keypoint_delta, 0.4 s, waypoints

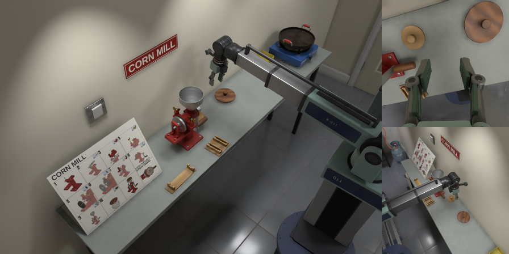R 123 1065 1301, -8 99 12, 81 -1 58, 45. Base. Camera 1275, 0 74 68, 100 0 0

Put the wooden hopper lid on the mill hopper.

R581629593474491533485491533 B500500500
